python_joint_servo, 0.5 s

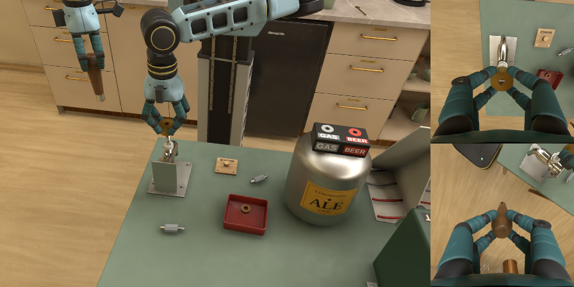R joints 94 48 -77 100 -84 105 -165, 475 -205 1107, 0 0 -100, 79 62 0, 11, tips 19 -14 130, 19 13 130, -19 12 130, -19 -13 130. L joints 103 6 -109 68 -72 79 158, 525 -6 1007, 0 0 -100, -18 98 0, 16, tips 19 15 130, 19 -16 131, -19 -15 130, -19 13 131. Torso joints 738. Camera 1074 232 1464, -74 -16 -65, -25 97 4
right.servo_j([1.644, 0.842, -1.348, 1.752, -1.471, 1.829, -2.882])
right.gripper.move(0.011)
right.move_thumb(0.019, -0.014, 0.130)
right.move_index(0.019, 0.013, 0.130)
right.move_middle(-0.019, 0.012, 0.130)
right.move_ring(-0.019, -0.013, 0.130)
left.servo_j([1.789, 0.098, -1.895, 1.180, -1.249, 1.383, 2.763])
left.gripper.move(0.016)
left.move_thumb(0.019, 0.015, 0.130)
left.move_index(0.019, -0.016, 0.131)
left.move_middle(-0.019, -0.015, 0.130)
left.move_ring(-0.019, 0.013, 0.131)
torso.move(0.738)

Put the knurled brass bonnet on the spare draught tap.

right.gripper.move(0.000)
right.move_thumb(0.018, -0.005, 0.127)
right.move_index(0.023, -0.001, 0.123)
right.move_middle(-0.014, 0.000, 0.124)
right.move_ring(-0.014, 0.000, 0.125)
left.servo_j([1.777, 0.098, -1.904, 1.187, -1.261, 1.363, 2.770])
left.gripper.move(0.001)
left.move_thumb(0.018, 0.007, 0.127)
left.move_index(0.019, 0.000, 0.124)
left.move_middle(-0.019, -0.001, 0.124)
left.move_ring(-0.019, -0.003, 0.124)
